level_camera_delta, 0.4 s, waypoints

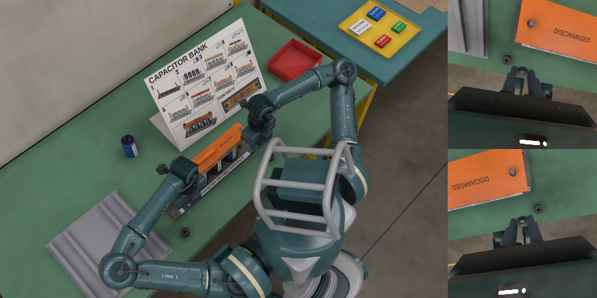R 89 1273 794, 1 100 1, 70 -1 71, 23. L -124 1272 586, -2 100 -1, 71 2 70, 23. Base. Camera 1394, -1 85 52, 100 1 0

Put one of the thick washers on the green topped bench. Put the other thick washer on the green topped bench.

R515580485499500499478 L515580485500500499477 B500500500
